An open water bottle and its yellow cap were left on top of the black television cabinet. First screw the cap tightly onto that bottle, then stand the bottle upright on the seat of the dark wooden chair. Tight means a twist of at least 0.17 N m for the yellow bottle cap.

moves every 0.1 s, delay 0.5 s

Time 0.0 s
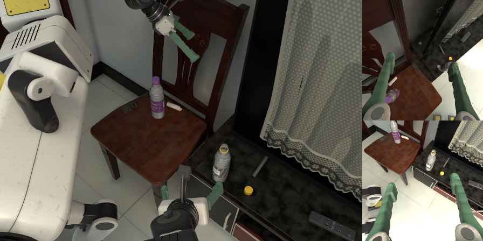C550 R509683349515567573598480498124e507647222 L513671480566575502508495400124e394582495

hold
Le499506504
Le497515510
Le497521514
Le498523515
Le499523514
Le500523513
Le501523513
Le502523512
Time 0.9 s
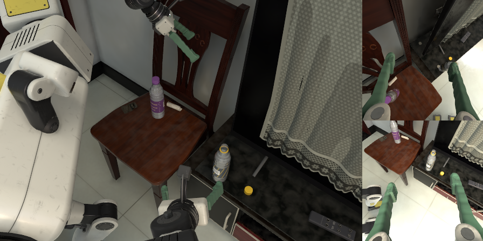C550 R509683349515567573598480498124e507647222 L513671480566575502508495400124e394585496

Le503524512
Le504524511
Le505523510
Le506523509
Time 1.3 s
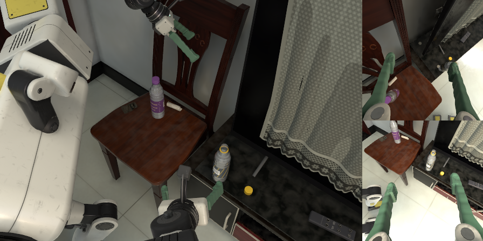C550 R509683349515567573598480498124e507647222 L513671480566575502508495400124e393595503

Le507523509
Le507522508
Le508521507
Le508521507
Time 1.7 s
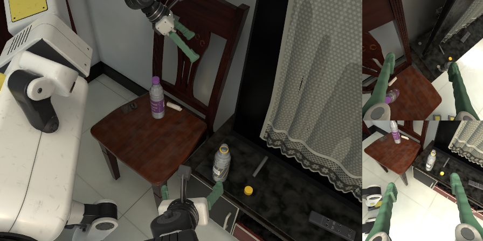C550 R509683349515567573598480498124e507647222 L513671480566575502508495400124e394605508

Le508520506
Le509518505
Le508516504
Le508516504
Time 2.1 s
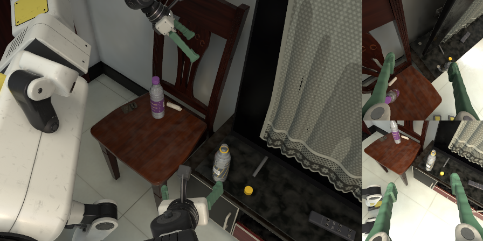C550 R509683349515567573598480498124e507647222 L513671480566575501508495400124e396615511

hold
Le508511502
hold
Le506510502
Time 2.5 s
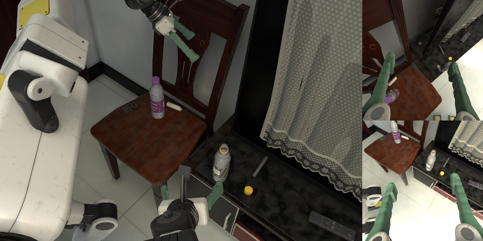C550 R509682349515567573598480498124e507647222 L513671480566575501508495400124e399623514

hold
Le505507501
hold
Le504506501
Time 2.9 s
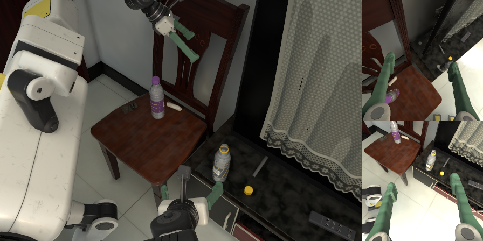C550 R509683349515567573598480498124e507647222 L513671480566575501508495400124e402628515

hold
Le504505501
hold
Le504505501
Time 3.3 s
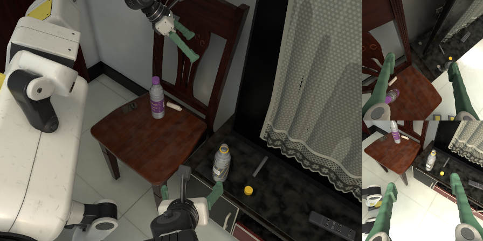C550 R509683349515567573598480498124e507647222 L513671480566575502508495400124e403631516

hold
hold
R501508504502505505500 L501511500494494498460e489502500
R503518510504510511500 L503524499488487495460
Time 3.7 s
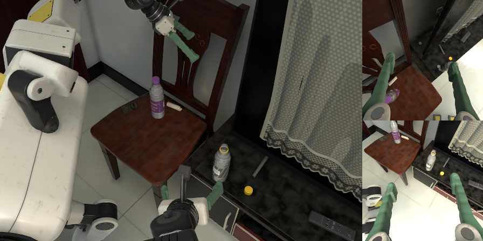C550 R509683349515567573598480498124e507647222 L513671480566575502508495400124e404633516

R505528516506515517500 L506536496481480493460
R507534520508520521500 L509545491475475493460
R508536522510523524500 L512547481470474494460
R508535522510525526500 L515545471469475496466
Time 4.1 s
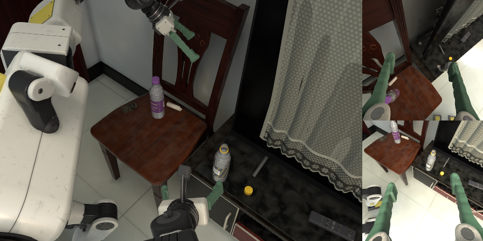C550 R509683349516567573598480497124e507647222 L513672480567575502509494401124e405635516

R509531522510525528500 L518538461472478500500
R510527522511525528500 L521531454476483504500
R509523520511524526500e492530511 L524524452481487506500
R508519519510523525500 L525519454485489507500e575518493
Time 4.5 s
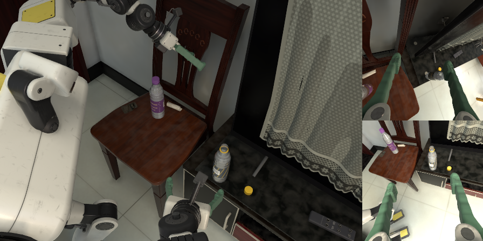C550 R511693355516564575597504476124e507658226 L516685478571570502533469411099e398635515

R509516517509522525500 L525516456489490508500e579511486
R509514516509521524500 L526513459492491508500e578503479
R508513515509521523500 L526511459494492509500e576500473
R507512515509521523500 L527509459495493509500e572498467
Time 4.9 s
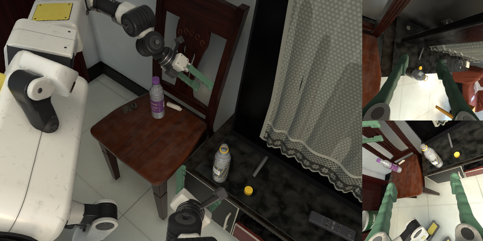C550 R515708366519559578568550446124e505675231 L525703460571570496559438449065e414640517

R508512514509522524500 L529509458496493509500e569487461
R508512515510523526500 L531510456497493510500e567471453
R508512515511524527500 L533511455498492511500e563464447
R508514514511524528500 L534516456499492511500e557472441
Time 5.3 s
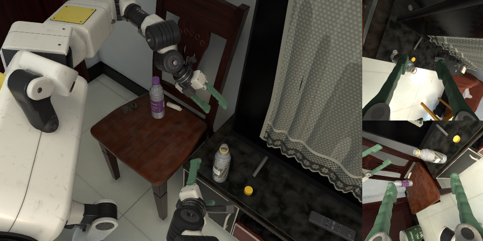C550 R519715373523556579526575439124e502685236 L535710442563577494572438468065e446645511

R507514514511524528500 L533522460500493511500e549485440
R507515513510524527500 L532531464500494511500e541502443
R506517512510524527500 L529539470500494511500e534513445
R504518512511524528500 L524547477501494511500
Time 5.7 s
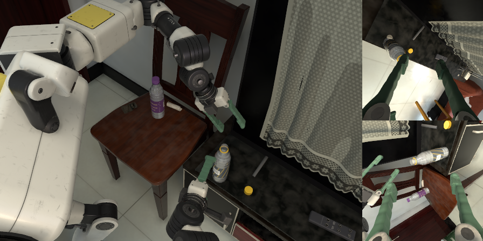C550 R523720379528555579476584451124e499695243 L548714423552585495583448479065e475639495

R503519512511525528500 L521550483501495510500
R502523511511525527500 L516553490501497508500
R501524510510525526500 L512549496501498506500
R499524508509523525500 L508539500501498504500
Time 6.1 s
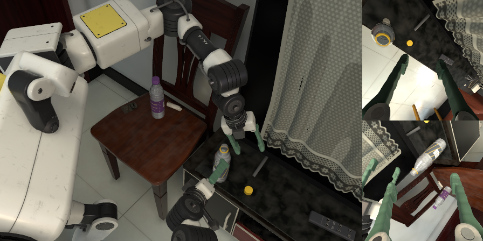C550 R526727385533555577431570480124e494704251 L562725407537593500592463489065e497632470

R498522508509520522500 L505527500501499503500
R499519506507516517500e482513512 L502514501
R499514504505512512500 L500506500
R499507502502506506500
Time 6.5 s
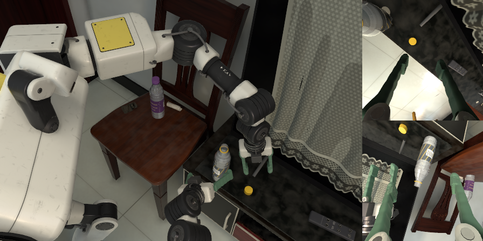C550 R527736390537557573408535520124e485714259 L571746400523597504597477495065e506643448

L499500500
hold
hold
R500501499 L500502500e500505500
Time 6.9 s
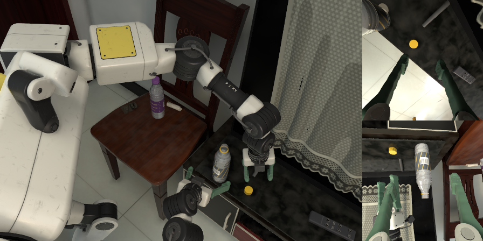C550 R527745393539560569412503547124e476722266 L573755400519598506598481496065e508651440

R500507500e486515506 L500508500e499521503
R500516500e475532514 L500517500500500501500e500538506
R499524500500500501500e472540516 L499525501e501547507
R501525500e476538514 L500527501e501547507
R501523500e478534514 L501523500e501544506
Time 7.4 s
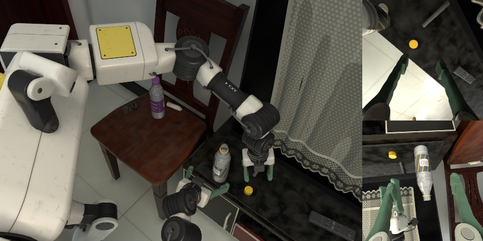C550 R526746393539561569413500550124e474724268 L573756400519598506598481496065e508651440

R500517500e481532514 L501517500e501539506
R500508500500501499500e484525514 Le501530505
Re488513510
L500498499500500499500
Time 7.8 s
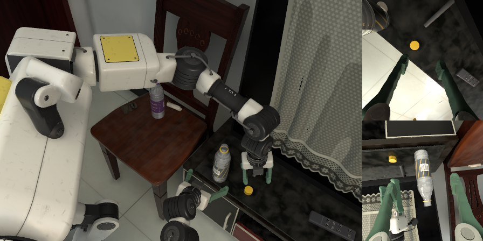C550 R526752393539561569413499549124e466734272 L572762400518598505598482496065e508665442

hold
hold
hold
L498509503499500504495
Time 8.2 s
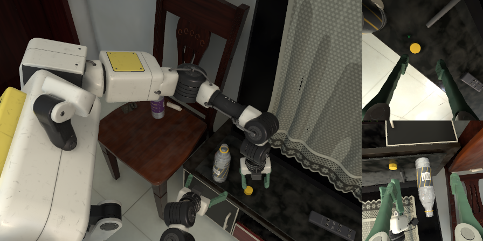C550 R526760393539561569413500550124e458748278 L573770401518598505598482496065e508681445

L496518505498500507500e504497491
L495528508497500510500e506496485
L495532509497500512486e505496478
L495531508497500510500
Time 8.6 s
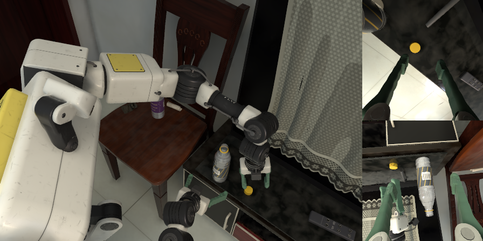C550 R526759393540561569413500550124e456748280 L573769400519598505598481496065e508682445

L498526505498500505500
L499521503
L499516500
L500508500
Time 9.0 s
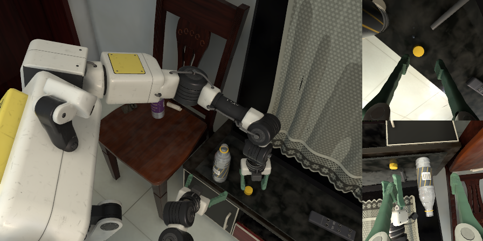C550 R526759393540561569413500550124e456748279 L571776402510599503599490496060e509681442

L500503500
hold
L500500500500500501460
L500500500500500501460
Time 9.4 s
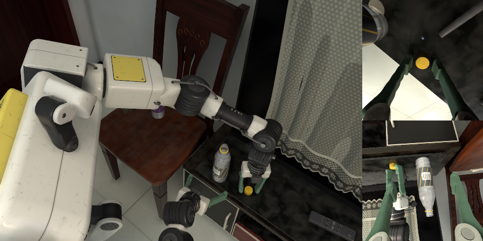C550 R526760393540561569413500550124e456748280 L570788405500600500600500496047e510684433

L500500500500500500460
L500500500500500500460
L500500500500500500468
hold
